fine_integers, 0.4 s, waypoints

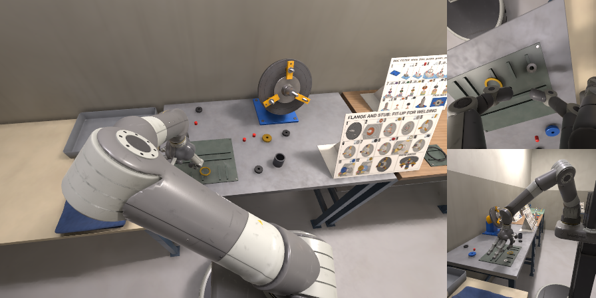R 483 321 937, 6 0 -100, 31 95 2, 29, tips 0 -27 158, 30 124 157, 0 25 160, -30 125 157. Base. Head 0 54. Camera 13 157 1694, 59 0 -81, 0 -100 0
48284,32144,93657,4878,30447,201,2897,0,-2743,15760,3034,12435,15728,0,2483,16025,-3034,12462,15711,0,0,0,-10,9401

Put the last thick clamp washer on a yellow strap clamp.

46281,35364,90983,1469,31399,4,2883,0,-2732,15768,3034,12383,15774,0,2490,16016,-3034,12460,15720,-6,0,-1,-8,9396
